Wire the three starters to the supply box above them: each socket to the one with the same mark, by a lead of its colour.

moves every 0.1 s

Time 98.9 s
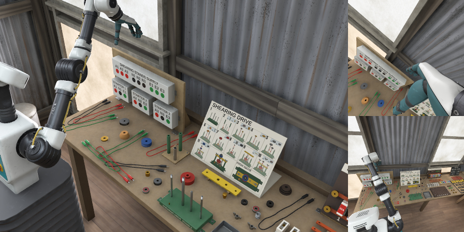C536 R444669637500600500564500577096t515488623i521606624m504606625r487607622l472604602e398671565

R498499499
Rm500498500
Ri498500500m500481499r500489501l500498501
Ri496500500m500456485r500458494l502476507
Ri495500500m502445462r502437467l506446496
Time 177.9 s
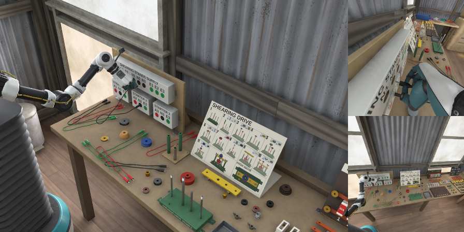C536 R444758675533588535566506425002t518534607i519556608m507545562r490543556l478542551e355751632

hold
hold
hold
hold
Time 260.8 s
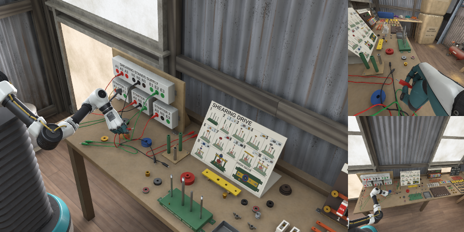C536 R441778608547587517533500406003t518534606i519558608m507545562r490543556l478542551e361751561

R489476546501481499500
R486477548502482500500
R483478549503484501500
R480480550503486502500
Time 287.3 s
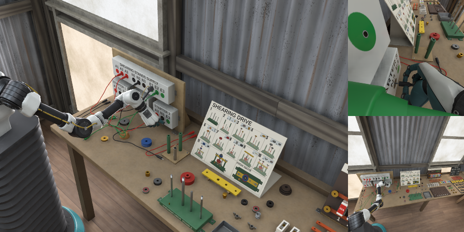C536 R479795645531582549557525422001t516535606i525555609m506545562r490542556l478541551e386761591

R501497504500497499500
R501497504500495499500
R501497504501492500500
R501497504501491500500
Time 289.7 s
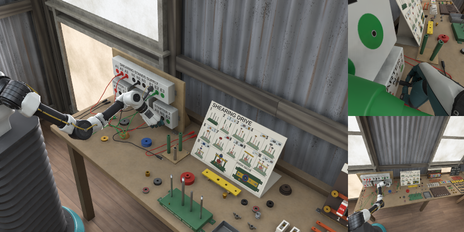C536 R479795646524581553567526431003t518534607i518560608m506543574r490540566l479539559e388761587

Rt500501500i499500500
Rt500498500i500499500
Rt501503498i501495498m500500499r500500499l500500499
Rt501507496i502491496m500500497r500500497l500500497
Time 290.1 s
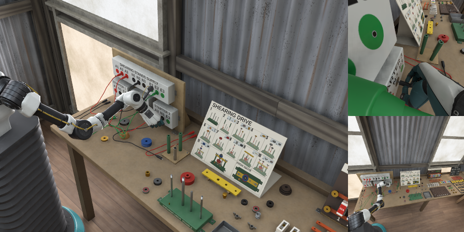C536 R479795646524581553567526431002t518534606i518558608m506543574r490540565l479539559e388761587

Rt501510495i502489494l501500497
Rm500500497r500500497
Rm500500497r500500497l501501498
Rm500500497l501500498
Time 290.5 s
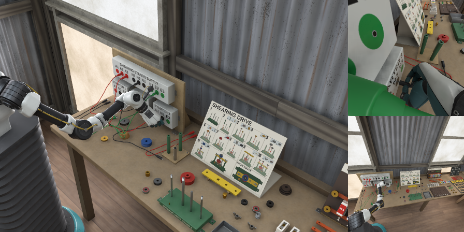C536 R479795646524581553567526431000t518535606i518557607m506543570r490540561l479540556e388761587

Ri502490495m500500497r500500497l500500498
Rm500500497r500500497l500500498
R499498499501500501500t502515491i504484490m500500497r500501498
R500497500502500502500t503523484i505478483m500500497l500501498
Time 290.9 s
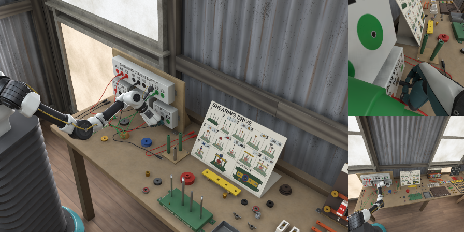C536 R479795646523581554567527431000t518535606i518557608m506543566r491540558l479540553e388761587

R501497501503500503500t503524483i505477482m500501498r499501499
R502497502504500503500t504525483i506476482m500501498r499501498
R503497504503500502500l500501499
R503497506i506476481m500501499r500501499
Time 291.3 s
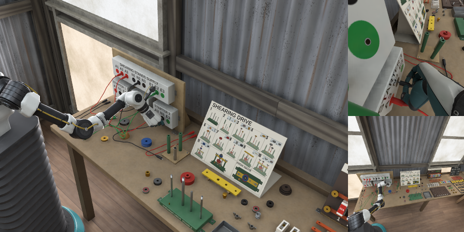C536 R479795647520580557566532432000t517536606i518557608m506544564r490541557l478541552e389760587

R503498507
R503498508
R504497510r500501499
R504497511
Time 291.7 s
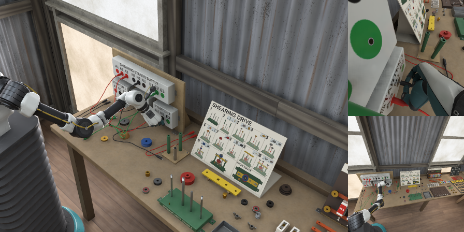C536 R480795647520580557565532432000t516537605i518558608m506545563r490542556l478541551e389760588

R504497511
hold
hold
hold
R502497508
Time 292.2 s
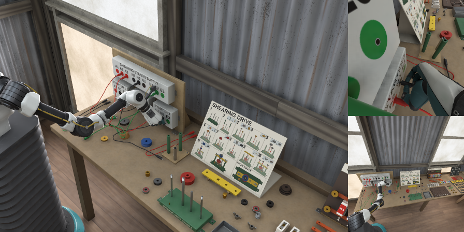C536 R480795648520580557565532432000t515537605i518558608m506545563r490542556l478541551e389759590

R503496508
R503496509
R502496510
hold
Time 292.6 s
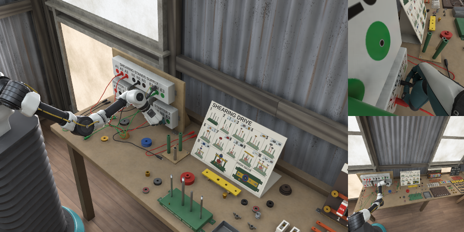C536 R481795649520580557565532431000t515537605i518558608m506545563r490542556l478541551e389758591

R502496509
hold
hold
R500497504t505520487i505478484m500500499r500501499
R499498499t504516491i504481488l500501499
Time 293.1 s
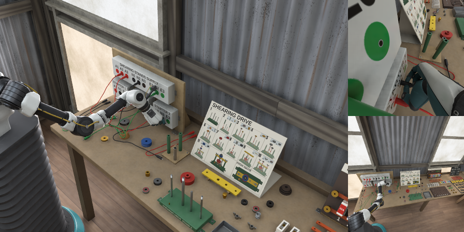C536 R481794648520580557565532432000t516537605i518558608m506545563r490543556l478541551e389759591

R498498498t504514492i504483490
Rt502510494i502488493
Rt501504498i501495498l500499501
R497498500t500499500i500501500
R490497493t500497501i500503500
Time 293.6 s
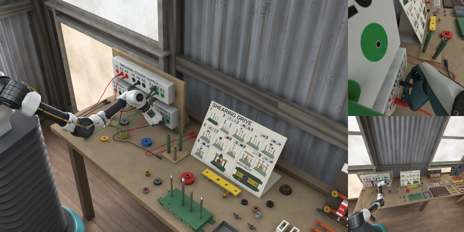C536 R480794648520579557566532432002t516535605i518558608m506545562r490543555l478542551e389759589

R482495483t500499500i500500499
R476492472497500499500t500498500i500501499
R474489466493501498500t500491500i499509500m500499503r500498502l501500501
R477490461489504497500t500492500m500499506r500499503l501499504
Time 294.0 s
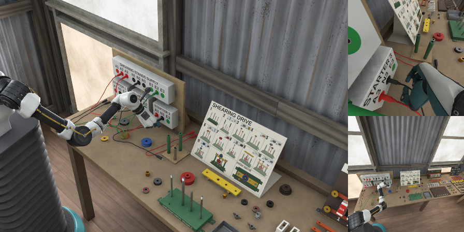C536 R472792639521582554566529430007t516531606i518562608m506545563r490543556l478541551e388764575

R482493458488507497500t500494501i499507500m500500507r500498507l501499503
R491498458489512496500t501498501m500500506r500500505l501498505
R498502460491515496500m500500506r500499503l500499504
R502505462492518496500r500500502l500499504
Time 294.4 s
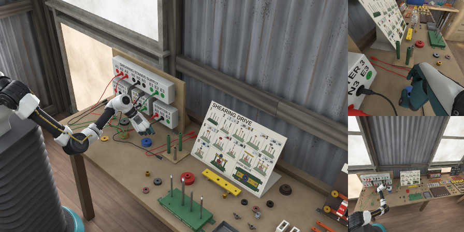C536 R468792621532587537556514418017t517525606i517569608m506544571r490541562l479539557e387765564

R503505463493518496500r500500502l500500502
R503507464493518496500m500500501r500500502l501500502
R503508466493518497500r500500502
R504513470495519498500
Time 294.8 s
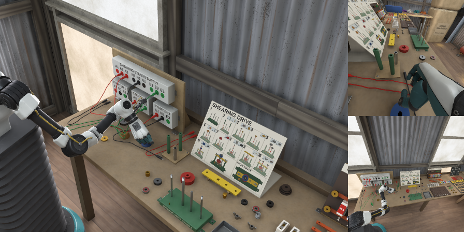C536 R471795606544588519534504406017t517525607i517569608m506544574r490541564l479539560e386765562

R505517474497519498500r500499501
R506520478498519499500r500499501
R506522482499518500500
R505518487499515500500
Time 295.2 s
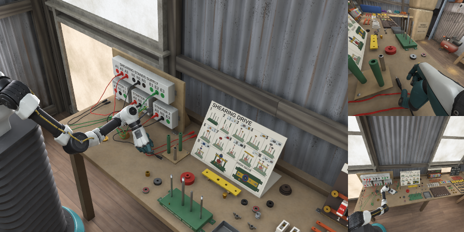C536 R474804596548588504508500400017t517525607i517569608m506544574r490540566l479539560e386765568

R503513491500511500500
R501505496500506500500
hold
R499498500
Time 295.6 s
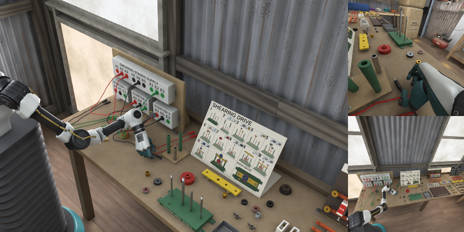C536 R475808593548588499497500400017t517525607i517569608m506544574r490540566l479539560e387765572

hold
hold
R506502500500499499500
R513507500500498499500
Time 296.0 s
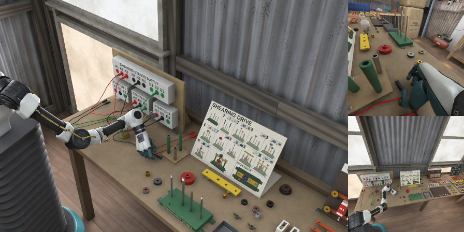C536 R477809593549587499498500400017t517525607i517569608m506544574r490540566l479539560e387764573

R514510500
R510510500
R505510500
R502508500i500499500
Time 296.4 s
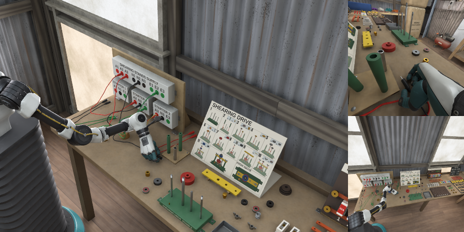C536 R481814593549587500499500400017t517525607i517569608m506544574r490540566l479539560e388763578

R499504499t500503499i500497499l500500499
R498502498t501507498i501493497m500500497r500500497l500500497
R497501496t501511497i502490496
R496501495m500500497r500500497l501500497
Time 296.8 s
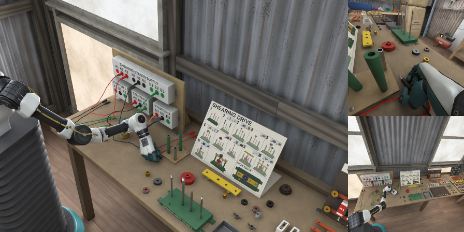C536 R481815593549587500499500400006t519532604i519561605m507544571r490540563l479539557e388763578

R496500496t500508498i501495499m500500497r500500497l501501497
Rt499506499i500496500m500500497
R497499498t499506499m500500497r500500497l500500498
Rt500506498i501494498m500500497r500500497l500500498
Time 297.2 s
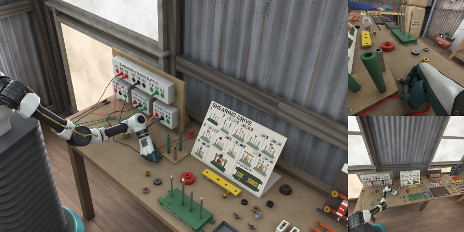C536 R480815592549587500499500400001t519536604i518559606m507544567r491540560l479540554e388763577

Rt500507498i501493498m500500497l500500498
Ri501492497m500500497r499501498l500501498
Rt500507497m500500497
Rt500508497i502492497m500501498r500501499l500501499
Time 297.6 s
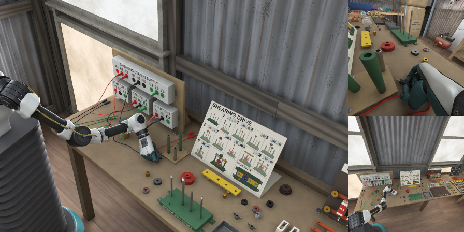C536 R480814592549587500499500400000t519536604i518559606m507544564r490541558l479541552e388763577

R498499499r500501499l500501499
R498497499
R499496499
R498493498t500509496i500491495r500501499
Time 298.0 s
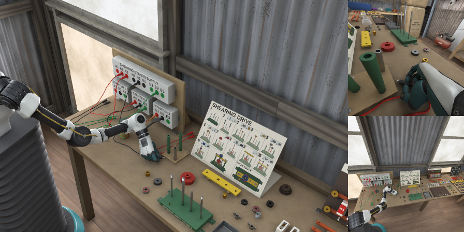C536 R480814592549587500499500400001t518536605i520559607m507545563r490541557l478542551e388763577

R498488498t500506498i500494497
R497483498t500503499i500496498m500500499r500501499
R496478497r499501499
R495480497
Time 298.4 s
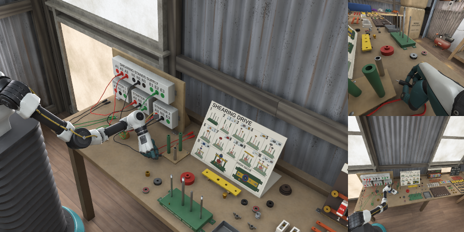C536 R479809591549587500499500400001t517536605i518559607m507545562r490542556l478542551e389763573

R497487498
hold
hold
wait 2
R496491503500496499500
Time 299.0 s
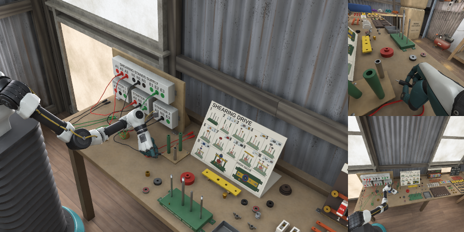C536 R479806591549587500499500400001t517536605i518559607m507545562r490543556l478542551e389763571

R492482507500491498500
R487473511500486497500
R483467514501483497500
R481464519501482497500t501504498m500500501
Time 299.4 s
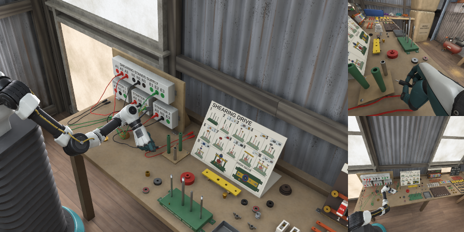C536 R475797595551586509516500401001t517536605i518559607m507545562r490543556l478542551e388764561

R482461522501481497500t501505498i501495498
R481460529500480498500t501506497i501494497
R482459534500481498500t501507497i501493497
R484465533500484499500t501504498i501496498
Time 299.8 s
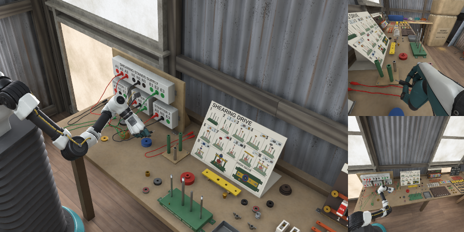C536 R467781607550584523542500409001t517536605i518559608m507545563r490543556l478542551e388762555

R488472527500488500500t501505498i501495497
R490477523500490500500t501504499i501496498
R491478523501491500500t500504499
R489479523501491501500
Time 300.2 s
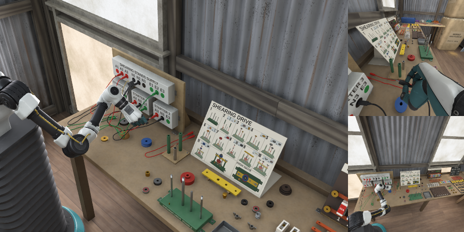C536 R463771617546584530556500417001t518536606i519559608m507545563r490543556l478542551e388763561

R488480524501492501500
R488481525501492501500
R488481527502491501500
R484480535503490502500
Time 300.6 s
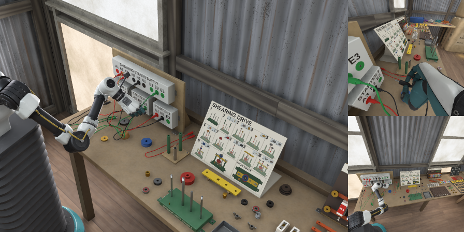C536 R458764628540584537565502424001t517536606i519559608m507545563r490543556l478542551e386765570

R479480542505490504500
R479484541505492505500
R483489533505495504500
R486492527505496504500
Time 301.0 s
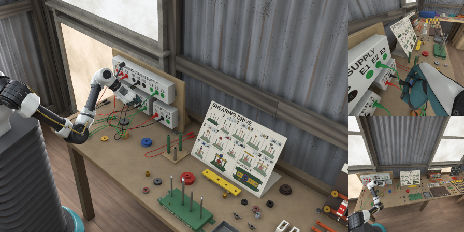C536 R451758642531583545573510432001t517536606i519559608m507545563r490543556l478542551e381766587

R487492526506497505500
R487492531509500507500
R489494537510502509500
R500496538505502511500
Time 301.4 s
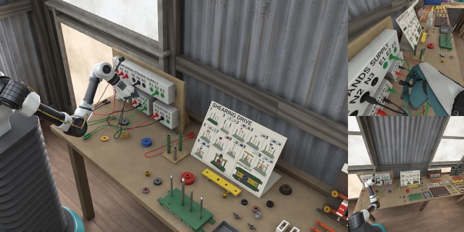C536 R446756654524580555572523435001t517536606i519559608m507545563r490543556l478542551e378764599

R511498533498499511500
R516499524494498509500t501504498
R513500515494497506500t501505498
R507498507497498503500t502506497i501494497
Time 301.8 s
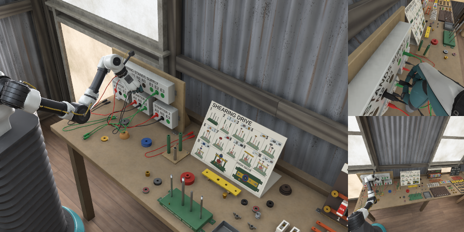C536 R450756667512584552569531435001t517536606i519559608m507545563r490543556l478542551e381754612

Rt501504498i500496498
hold
R498498499
hold
